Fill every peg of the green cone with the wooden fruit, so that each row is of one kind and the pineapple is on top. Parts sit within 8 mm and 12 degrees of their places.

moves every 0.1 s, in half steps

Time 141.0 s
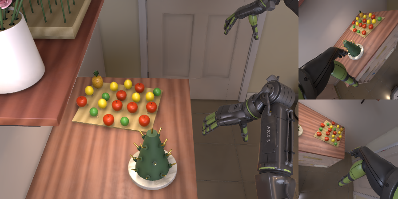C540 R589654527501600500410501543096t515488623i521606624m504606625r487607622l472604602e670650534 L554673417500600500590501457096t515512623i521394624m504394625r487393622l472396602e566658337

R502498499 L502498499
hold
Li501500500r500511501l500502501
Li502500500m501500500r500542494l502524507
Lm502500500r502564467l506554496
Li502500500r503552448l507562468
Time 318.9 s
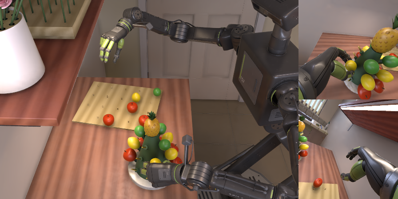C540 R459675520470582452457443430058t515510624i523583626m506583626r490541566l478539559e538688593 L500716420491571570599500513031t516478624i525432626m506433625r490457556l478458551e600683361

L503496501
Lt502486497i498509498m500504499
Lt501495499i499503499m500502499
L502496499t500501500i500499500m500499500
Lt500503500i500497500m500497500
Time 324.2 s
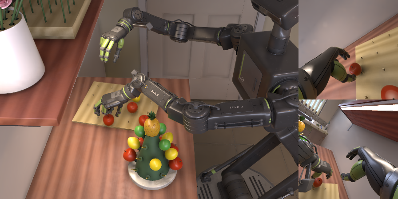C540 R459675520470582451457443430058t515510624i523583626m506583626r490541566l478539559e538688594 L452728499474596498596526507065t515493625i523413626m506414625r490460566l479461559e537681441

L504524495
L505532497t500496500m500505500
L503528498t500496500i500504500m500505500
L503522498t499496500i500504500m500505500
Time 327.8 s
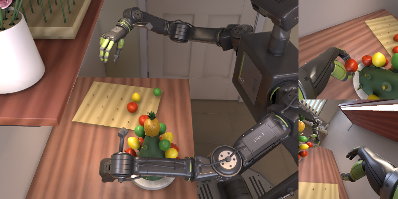C540 R459675520470582451457443430058t515510624i523583626m506583626r490541566l478539559e538688594 L471723423538581544592470474039t515482624i524427625m507429625r490458556l478458551e550683395

L508504502500500500500
hold
hold
hold
hold
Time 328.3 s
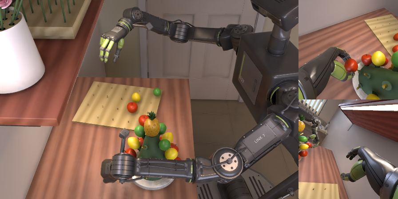C540 R459675520470582451457443430058t515510624i523583626m506583626r490541566l478539559e538688594 L472723423539581544592470474039t515482624i524427625m507429625r490458556l478458551e551684394

hold
hold
L504496502
hold
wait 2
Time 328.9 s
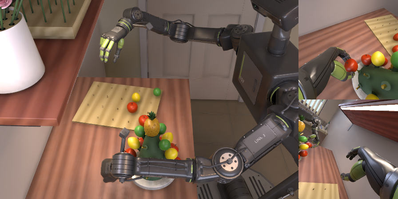C540 R459675520470582451457443430058t515510624i523583626m506583626r490541566l478539559e538688594 L472723424539581544592470474039t515482624i524427625m507429625r490458556l478458551e551684394

L507506503
L510514505498502501500
L513514506
L515512505
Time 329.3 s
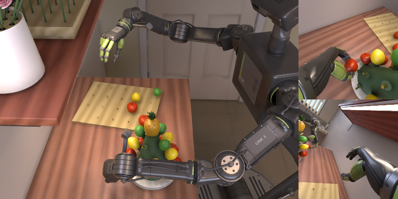C540 R459675520470582451457443430058t515510624i523583626m506583626r490541566l478539559e538688594 L473726425539582543592471473039t515482624i524427625m507429625r490458556l478458551e552686393

L515512505
L513510506e508502493
L514510508
L516510507
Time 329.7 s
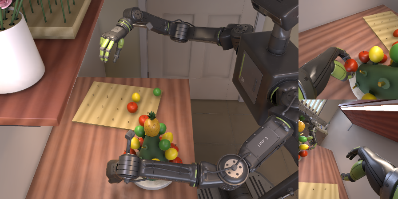C540 R459675520470582451457443430058t515510624i523583626m506583626r490541566l478539559e538688594 L476729426539582543592471473039t515482624i524427625m507429625r490458556l478458551e554687390

L516514507
L513510506
L509504504
L505500501
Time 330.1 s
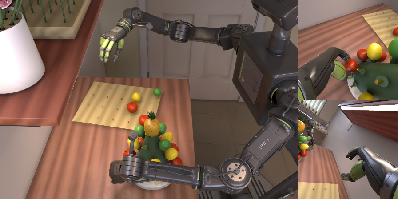C540 R459675520470582451457443430058t515510624i523583626m506583626r490541566l478539559e538688594 L478731427539582543592471473039t515482624i524427625m507429625r490458556l478458551e556689388

hold
Lt503480496i498511498m499509497r500499499
Lt502485498i499509499m500507498
L502496499t501495499i500503499m500502499r500499500
Lt499501500i500499500m501499500r500501500
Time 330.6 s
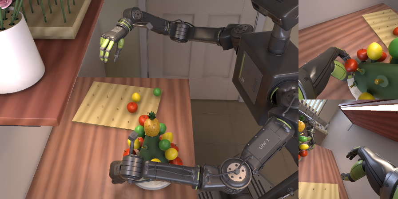C540 R459675520470582451457443430058t515510624i523583626m506583626r490541566l478539559e538688594 L478731427539582543592470473040t516482625i524426626m506429625r490457556l478458551e556689388

L500494500t499503500i500497500m500496500
L500494500t500505500i500495500m500495500
L499494498t500509500i500490500m500488500r500500503l501502502
L498492497t500505500i500493500m500491500r500501504l501503503
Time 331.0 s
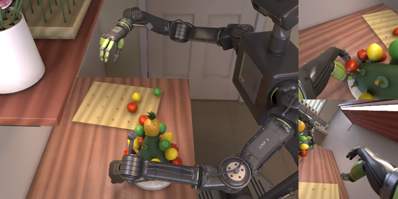C540 R459675520470582451457443430058t515510624i523583626m506583626r490541566l478539559e538688594 L477731427539582543592471473051t515488625i524421626m507422625r490458557l478459552e556689389

L490484492r500501507l500502505
L481472488
L472456491r500500504l500500503
L469444500499502503500
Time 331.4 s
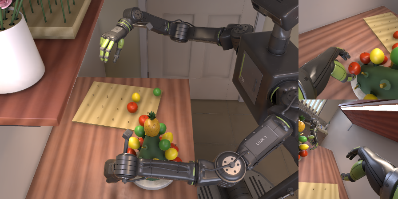C540 R459675520470582452457443430058t515510624i523583626m506583626r490541566l478539559e538688594 L473725425539582543592470473059t515490625i524417626m507416625r490459563l478461557e552685393

L474434523496506509500r500500502l501500502
L482428548490510515500
L492432568487514522500r500500502l500500502
L499440580487518524500
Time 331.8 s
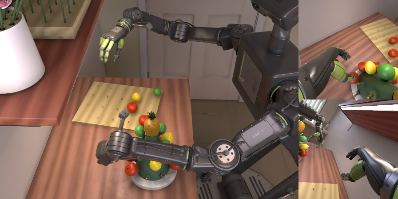C540 R459675520470582451457443430058t515510624i523583626m506583626r490541566l478539559e538688594 L468711434533588535592478468059t515490625i524417626m507416625r490459565l479461559e548678397

L506452587489520525500e492484510
L507456594491520524500e490484515
L513466599490518522500e486484520
L515472603492518521500
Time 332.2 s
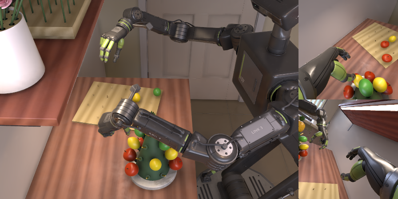C540 R459675520470582451457443430058t515510624i523583626m506583626r490541566l478539559e538688594 L468702454521595524590491456059t515490625i524417626m507416625r490459566l478461559e546674399

L517480602494518518500
L518484604496516516500
L521490604496516516500
L520496603496516516500
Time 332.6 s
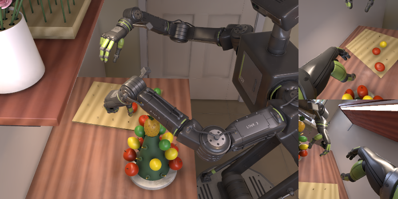C540 R459675520470582451457443430058t515510624i523583626m506583626r490541566l478539559e538688594 L471700476511598517584500445059t515490625i524417626m507416625r490459566l478461559e542674407

L521502601499518517500
L522508603500518516500e483502550
L523516600502516515500
L525520599502516515500
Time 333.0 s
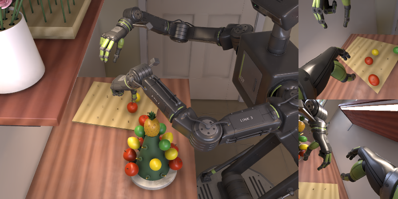C540 R459675520470582451457443430058t515510624i523583626m506583626r490541566l478539559e538688594 L474701499501599515576509435059t515490625i524417626m507416625r490459566l478461559e539674417

L526528597502518515500
L523532593502518515500
L521540590505518516500
L522546583505518516500
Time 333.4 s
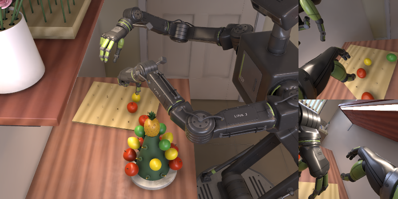C540 R459675520470582451457443430058t515510624i523583626m506583626r490541566l478539559e538688594 L478709520492598517564518426059t515490625i524417626m507416625r490459566l478461559e537680429

L522550571506516513500e500524542
L519552559504512511500e501510532
L512552539502506508500e502502522
L510548524503504505500e500504519
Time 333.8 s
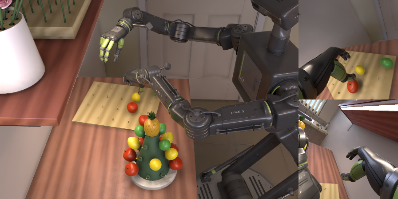C540 R459675520470582451457443430058t515510624i523583626m506583626r490541566l478539559e538688593 L481721533486597520555525420059t515490625i524417626m507416625r490459566l478461559e537683436

L506540510e502510511
L504530502
L502514499
L503504498
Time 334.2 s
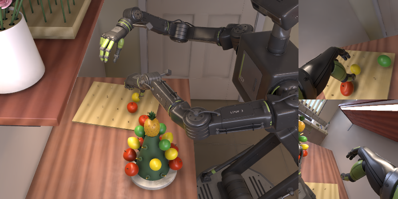C540 R459675520470582451457443430058t515510624i523583626m506583626r490541566l478539559e538688593 L482728535485597521554526420059t515490625i524417626m507416625r490459566l478461559e537685438

hold
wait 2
L502498499
L502500499t500495500i500505500m500505500
L500512500
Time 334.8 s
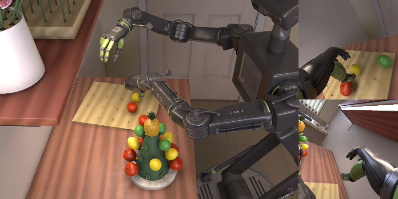C540 R459675520470582451457443430058t515510624i523583626m506583626r490541566l478539559e538688593 L482728535485597521555526420057t515489625i524417626m507417625r490459566l478461559e537685438

L499526498m500505500
L500532500t500496500i500505500m500505500
L500532500t500496500i500506500m500505500
L502524499t500496500i500506500m500505500
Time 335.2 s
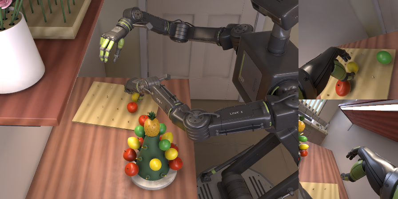C540 R459675520470582451457443430058t515510624i523583626m506583626r490541566l478539559e538688593 L481735535485597521555526420044t515484625i524424626m507424625r490459566l478461559e538689439

L503516498t500496500i500506500m500505500
L503504498t500496500i500506500m500505500
L503500498t500495500i500506500m500505500
Lt500500499i500501500m500505500
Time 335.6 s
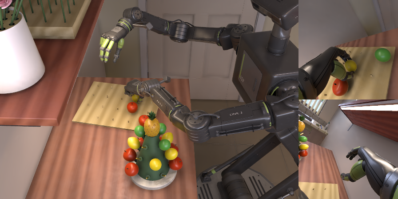C540 R459675520470582451457443430058t515510624i523583626m506583626r490541566l478539559e538688593 L481737536485597521554526420035t515480625i524430626m506430625r490459566l478461559e539691440

Lm500505500
Lt501496499i499505499m500501499
Lt501488498i499508498m500503498r500500498l501500499
Lt501484498i499510498m500504498r500500497l501500497
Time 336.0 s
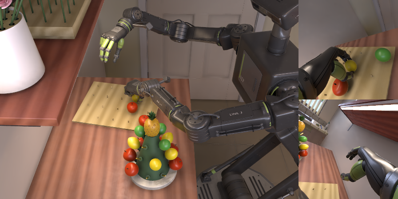C540 R459675520470582451457443430058t515510624i523583626m506583626r490541566l478539559e538688593 L481738535485597521554526420033t515480624i524431626m506432625r490459566l479461559e539691440

L503494498m500505499
L503478498r500500497l501500497
L502458496t502486497r499500497l501500497
L499442487t502485497i498510498m499505498
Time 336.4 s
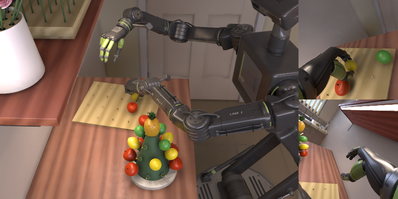C540 R459675520470582451457443430058t515510624i523583626m506583626r490541566l478539559e538688593 L481734535485597521555526420032t514479624i525431626m507433625r490459562l480461556e538689439

L495432473r500500497l500500498e491460477
L487426452501494495500i498510497l500500498
L484424435503488489500t502484496i498511497r500499497
L483426421504484484500l500499498
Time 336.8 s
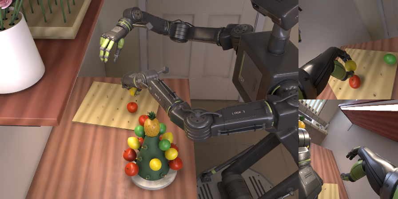C540 R459675520470582451457443430058t515510624i523583626m506583626r490541566l478539559e538688593 L478719526488597522559525423031t514478624i524431626m506434625r490459559l479461553e537680431

L483434414504480479500t503483496r500499498
L483440410505480478500r500499498
L483444405506480480500m500505498l500499499e509470445
L485452402508482481500t503482496r499499499
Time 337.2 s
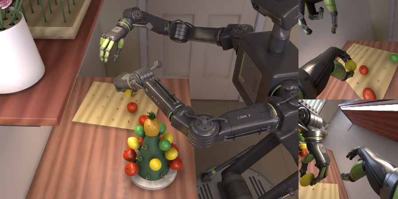C540 R459675520470582451457443430058t515510624i523583626m506583626r490541566l478539559e538688593 L475706507499597525573518434031t514478624i524431626m506434624r490458557l479460551e539674418

L486458396506484482500i498512497r499499499l500499500
L487466393508486481500l500499500
L489470392509486483500t502481496
L491476391510488482500
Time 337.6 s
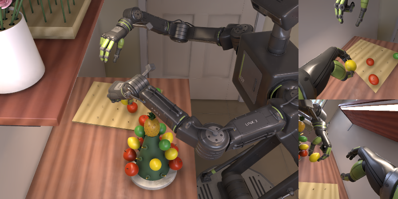C540 R459675520470582451457443430058t515510624i523583626m506583626r490541566l478539559e538688594 L472698485509595531582511444031t514478624i524431626m506434624r490457556l478458551e543673406

L492482390510490482500
L494488389511490484500e523500456
L496494388511492484500
L497500387513494483500
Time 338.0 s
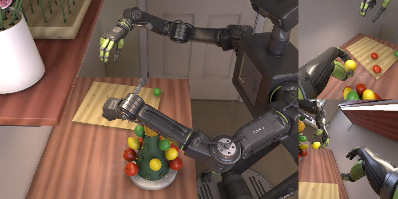C540 R459675520470582451457443430058t515510624i523583626m506583626r490541566l478539559e538688593 L471696461518590541587505451031t514478624i524431626m506434624r490457556l478458551e548674396

L500504388515494482500
L503514389516494481500
L505520392516496481500
L507526403515498482500e499504503
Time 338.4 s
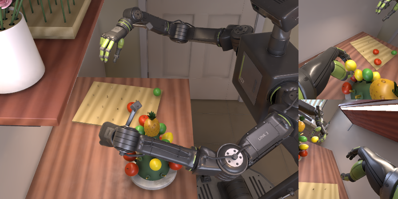C540 R459675520470582451457443430058t515510624i523583626m506583626r490541566l478539559e538688593 L471698437528581552589499454031t514478624i524431626m506434624r490457556l478458551e552677391

L512530418510500485500e497498507
L515532435507500491500
L520534455502500496500
L522528478
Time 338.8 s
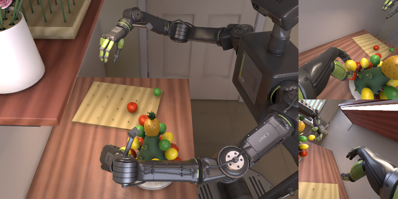C540 R459675520470582451457443430058t515510624i523583626m506583626r490541566l478539559e538688594 L474705423534575557589495454031t514478624i524431626m506434624r490457556l478458551e553679390

L520522498499500498500
L513512506
L508504505
hold
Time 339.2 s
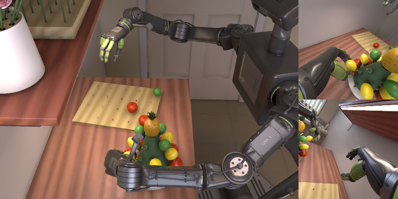C540 R459675520470582452457443430058t515510624i523583626m506583626r490541566l478539559e538688594 L476709423534575557589494454031t514478624i524431626m506434624r490457556l478458551e555681387

hold
L508502505498504497500
L512508509499508494500
L514512512
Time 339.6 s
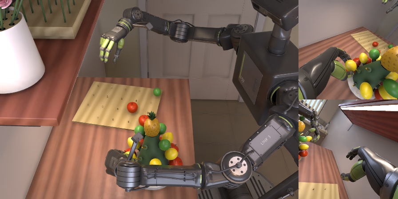C540 R459675520470582452457443430058t515510624i523583626m506583626r490541566l478539559e538688594 L477710424538574555587491452031t514478624i524431626m506434624r490457556l478458551e555681388

L513514511499502498500
L514512508
L514510508
L514510508
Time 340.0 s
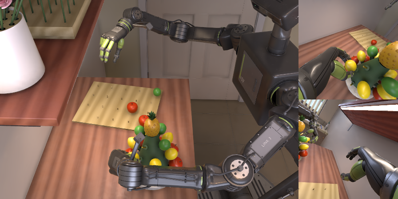C540 R459675520470582451457443430058t515510624i523583626m506583626r490541566l478539559e538688594 L480713426539574554587490451031t514478624i524431626m506434624r490457556l478458551e557684387

L514512508
L515512510
L512510509
L509506504
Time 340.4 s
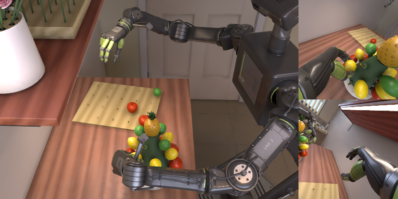C540 R459675520470582452457443430058t515510624i523583626m506583626r490541566l478539559e538688594 L482716428539574554587490451031t514478624i524431626m505434624r490457556l478458551e559686384

L505500501
hold
hold
Lt502490498i499506498m500503499
L502496499t500499500i500501500m500501500
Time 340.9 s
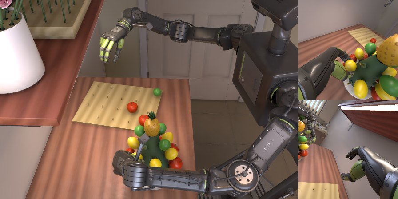C540 R459675520470582452457443430058t515510624i523583626m506583626r490541566l478539559e538688594 L483716428539574554587490451031t514478624i524431626m505433624r490457556l478458551e559686384

Lt500502500i500498500m500498500
L500494500t500504500i500496500m500496500
L499494498t500509500i500488500m500488500r500501502l500501501
L498492497t501509500m500488501r501503503l501503503
